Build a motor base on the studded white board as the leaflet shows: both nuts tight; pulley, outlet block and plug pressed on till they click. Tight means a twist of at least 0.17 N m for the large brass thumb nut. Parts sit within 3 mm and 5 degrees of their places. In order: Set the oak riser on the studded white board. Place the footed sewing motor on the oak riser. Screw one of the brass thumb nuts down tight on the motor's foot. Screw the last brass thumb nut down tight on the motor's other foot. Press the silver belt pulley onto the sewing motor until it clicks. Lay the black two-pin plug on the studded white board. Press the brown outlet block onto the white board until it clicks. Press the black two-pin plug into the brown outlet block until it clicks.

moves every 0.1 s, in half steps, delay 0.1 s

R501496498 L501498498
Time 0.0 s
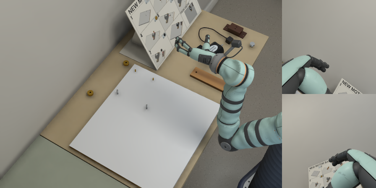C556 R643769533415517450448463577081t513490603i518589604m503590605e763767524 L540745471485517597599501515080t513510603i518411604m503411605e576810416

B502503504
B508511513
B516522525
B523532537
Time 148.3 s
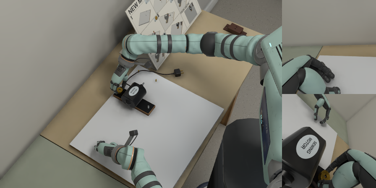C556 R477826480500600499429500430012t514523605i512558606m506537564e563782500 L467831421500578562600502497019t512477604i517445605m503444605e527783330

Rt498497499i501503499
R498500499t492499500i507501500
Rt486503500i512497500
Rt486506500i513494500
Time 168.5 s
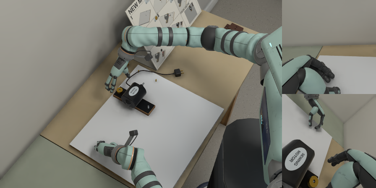C556 R477816480500600500428500430074t513495605i520581606m505583605e563778504 L467831421500578562600502497019t512477604i517445605m503444605e526783330

Rt500511500i500492499m500488500
Rt500512500i500489500m500488500
Rt500508500i500491500
Rt500506500i500497500m500499500
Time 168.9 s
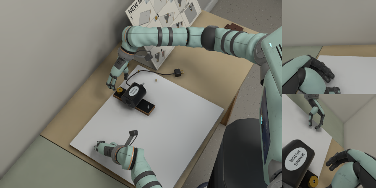C556 R477816480500600500428500430046t513509605i520568605m505568605e563778504 L467831421500578562600502497019t512477604i517445605m503444605e526783330

Rt500501500i500498500m500498500
Rt500503500i500496500m500496500
Rt500504500
Rt500503500i500499500m500499500
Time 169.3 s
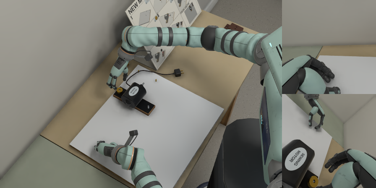C556 R477816480500600500428500430038t513513605i520564605m505564605e563778504 L467831421500578562600502497019t512477604i517445605m503444605e526783330

Rt500509499i500496500m500496499
Rt500502500i500499500m500499500
Rt500507498i500496499m500496499
Rt500497500i500501500m500501500
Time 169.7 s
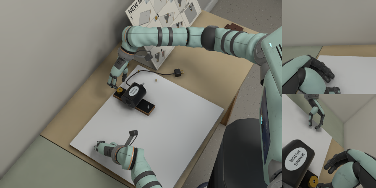C556 R477816480500600500428500430028t513520604i520561605m505561605e563778504 L467831421500578562600502497019t512477604i517445605m503444605e526783330

hold
Rt500496501m500502501
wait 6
R499500498
R499504498
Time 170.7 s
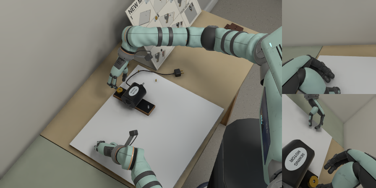C556 R477816480500600500428500430033t513516605i520562605m505562605e563778504 L467831421500578562600502497019t512477604i517445605m503444605e526783330

R498510499
R498514501
R498518501
R498518499
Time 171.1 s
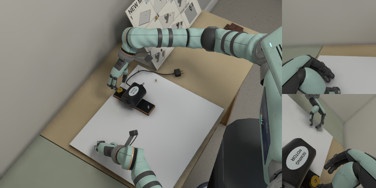C556 R477818480500600500428500430033t513517605i520562605m505562605e563779503 L467831421500578562600502497019t512477604i517445605m503444605e526783330

R499516498
R499514498
R498508499
hold
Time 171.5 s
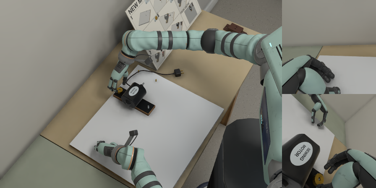C556 R477822480500600500428500430033t513517605i520562605m505562605e563780502 L467831421500578562600502497019t512477604i517445605m503444605e526783330

R498500501
hold
hold
R499502498
R499506498 Lm496480505
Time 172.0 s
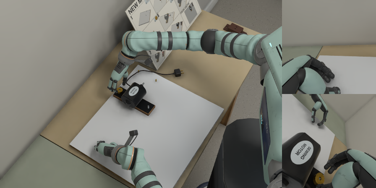C556 R477822480500600500428500430033t513517605i520562605m505562605e563781502 L467831421500578562600502497019t512477604i517445605m503444605e526783330

R499510498
R498512501
R498514501
R499514498
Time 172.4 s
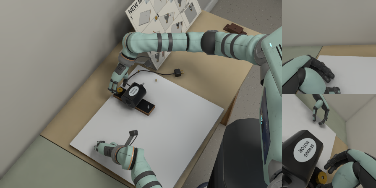C556 R477825480500600500428500430033t513517605i520562605m505562605e563782501 L467831421500578562600502497019t512477604i517445605m503444605e526783330

R499512498
R498508499
hold
hold
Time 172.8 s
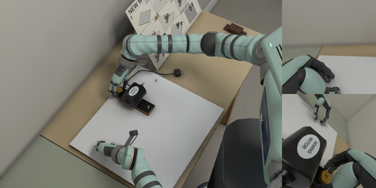C556 R477827480500600500428500430033t513516605i520562605m505562605e563782500 L467831421500578562600502497019t512477604i517445605m503444605e526783330

hold
Rt500506500i500495500m500495500
hold
Ri500495500m500494500
Rt500505500i500495500m500494500
Rt500504500i500495500m500494500
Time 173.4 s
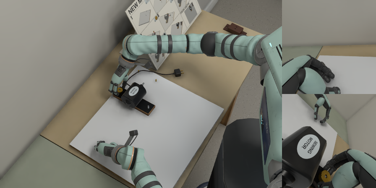C556 R477827480500600500428500430022t513522605i520557605m505557606e563782500 L467831421500578562600502497019t512477604i517445605m503444605e526783330

Rt500502500i501500500m500500499
Rt501513496i499494498m500493497
Rt503528488i498486495m499486493
Rt505536480i497481492m499480490
Rt505535481
Ri497481492m498480490
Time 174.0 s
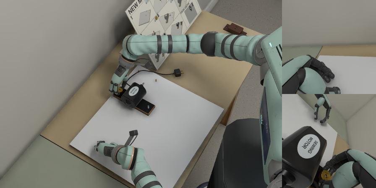C556 R477827480500600500428500430016t513526604i520554605m507555605e563782500 L467831421500578562600502497019t512477604i517445605m503444605e526783330

hold
Rt505535481i496482493
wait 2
R499498498500510500500
R499498498500522500500
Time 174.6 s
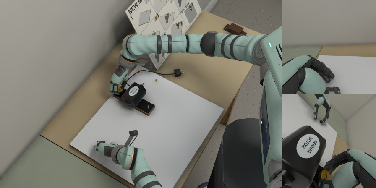C556 R476827480500600500427500431016t513525604i520554605m508555605e564783501 L467831421500578562600502497019t512477604i517445605m503444605e527783330

R499498498500526500500
R499498498500526500500
R498498501500526500500
R498498501500522500500t510536481m495479490
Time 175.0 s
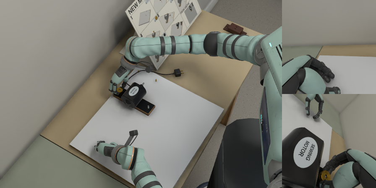C556 R477827480500600500416500446016t510525604i520554605m509555605e567784502 L467831421500578562600502497020t512477604i517445605m503444605e527783330

R500498500500514500500
hold
Rm494478489
Rt512536480m494478488
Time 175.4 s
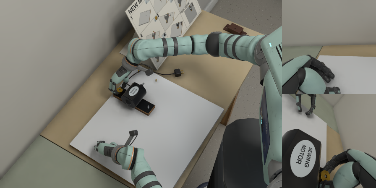C556 R477827480499600500411499454016t509526604i520554605m510555605e568784502 L467831421500578562600502497019t512477604i517445605m503444605e527783330

hold
Ri498481492m499480490 Lm495481505
Rm501483491
hold
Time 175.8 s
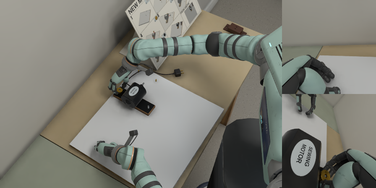C556 R477827481499600500411499453015t510526604i521554605m504553605e568784502 L467831421500578562600502497019t512477604i517445605m503444605e527783330

R500498494499502498500i494480492m498481490
R502498491499510498500m494480489
R500498494500520500500t510535480m498482490 Lm496479505
R499498496500526500500m501485492 Lm496480505
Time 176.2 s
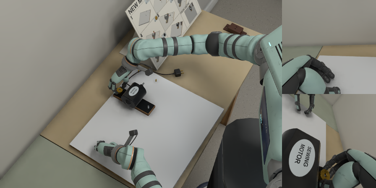C556 R476827481500600500409500459014t511526604i519555605m504552605e569785502 L467831422500578562600502497019t512477604i517445605m503444605e526783330

R499498496500528500500 L501524496
R499498496500528500500i498477490m504492496e505514490
R498498494499524498500 Lm496481505
R498498494499514498500
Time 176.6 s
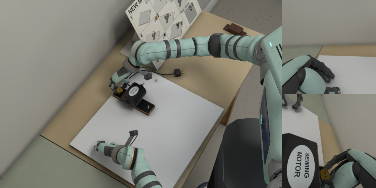C556 R477827481500600500403500477013t511527603i521556606m502549604e570787501 L467831421500578562600502497020t512477604i517445605m503444605e527783330

R498498492500506500500i495476490m502489494
hold
hold
Rt511533481m499487494
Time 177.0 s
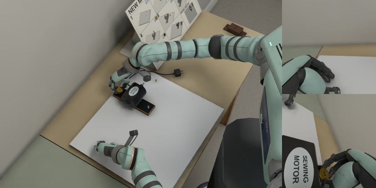C556 R477827482499600500402500482011t512528603i527554605m505550604e570787501 L467831421500578562600502497020t512477604i517445605m503444605e527783330

hold
Rt511534481i489477490 Lm497481505
Ri489477489m502492496
R497498490499500498500t512534480i490475488m502497498
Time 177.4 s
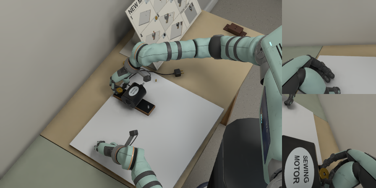C556 R477827481500600500402500482009t512528603i526555605m503544602e571787501 L467831421500578562600502497020t512477604i517445605m504444605e527783330

R497498490499508498500 Lm496482505
R498498488500518500500
R498498488500522500500
R498498486498522501500
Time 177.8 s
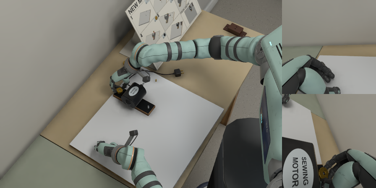C556 R477827482500600501400500491010t512529603i520557606m504545602e571788500 L467831421500579562600502497020t512477604i517445605m504444605e527783330

R498498486498520499500
R497498489498518499500
R497498489500512500500t506532482i497478491m500490494
hold
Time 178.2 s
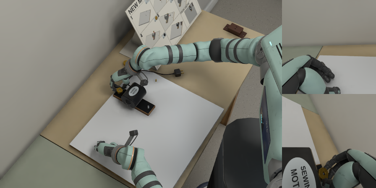C556 R477827482500600500400500505009t510529603i520556606m505546602e571790498 L467831421500578562600502497020t512477604i517445605m504444605e527783330

Rt509530483i497479492 Lm495483505
Rt511524487i496477492m498489495
Rt510519489 Lm495482506
R504498484t510519489
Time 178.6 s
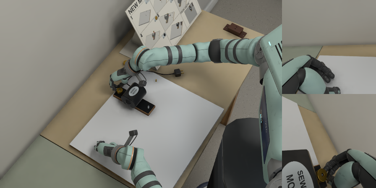C556 R476827482500600501400499507000t506543598i518552605m507545602e570790498 L467831422500578562600502497019t512477604i517445605m503445605e527783330

Rt510520488i498478491m497486493
Rt510521488
R499498498500500500500i497477490m497484491 Lm496482506
Rt510520488m498482489
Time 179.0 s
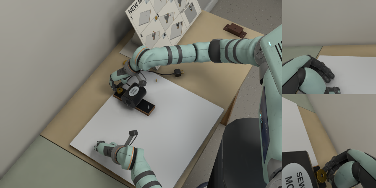C556 R476826482499600500400499507000t506545598i522550606m505547605e570790498 L467831421500578562600502497019t512477604i517445605m503445605e527783330

Rt510520487i494479490m498480488
hold
Ri495479490
R500498500500500500500 Lm495481505
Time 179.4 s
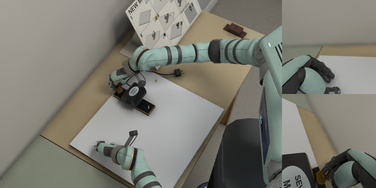C556 R475826482499600501400499507000t507545598i520549606m506548605e570790498 L467831421500578562600502497019t512477604i517445605m504445605e527783330

Rt510520487
Rt509520486m497480489
R504498499
Rt509519486i496481491m497480489
